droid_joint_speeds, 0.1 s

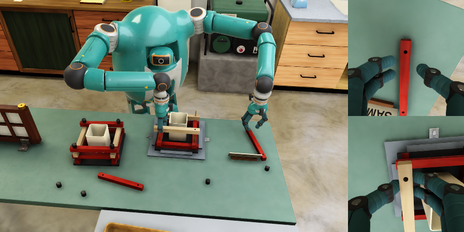R joints 85 56 -75 111 90 -84 -75, 409 -142 135, -2 0 -100, -84 54 2, 12, tips 0 -15 145, 12 15 146, -12 15 146. L joints 85 60 -90 83 -84 70 112, 515 279 61, -1 0 -100, 30 96 0, 30, tips 0 24 146, 12 -22 146, -12 -23 147. Torso joints 485. Base. Camera 1203 -495 945, -67 35 -65, 45 89 1

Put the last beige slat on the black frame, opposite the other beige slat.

[-0.05, -0.02, -0.02, 0.00, -0.06, 0.04, 0.01, 1.00, 0.000, 0.000, 0.000, 0.000, 0.000, 0.000, 0.000, 0.000, 0.000, 0.00, 0.00, 0.00, 0.00, 0.00, 0.00, 0.00, 0.77, 0.000, 0.000, 0.000, 0.000, 0.000, 0.000, 0.000, 0.000, 0.000, 0.000, 0.000, 0.000, 0.00]
